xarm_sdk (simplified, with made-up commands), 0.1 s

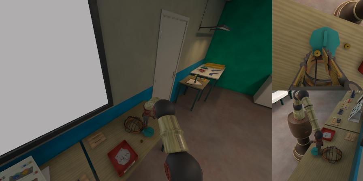R 686 -101 916, -1 0 -100, -77 64 1, 38. Base. Camera 68 168 1770, 83 -21 -52, -24 -97 0
arm.set_servo_cartesian([685.7, -100.7, 915.6, 179.7, -0.4, -130.1])
arm.set_gripper_position(243)
base.move(0.0, 0.0, 0.0)

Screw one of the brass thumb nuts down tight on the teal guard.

arm.set_servo_cartesian([685.6, -101.0, 915.0, 179.7, -0.4, -101.3])
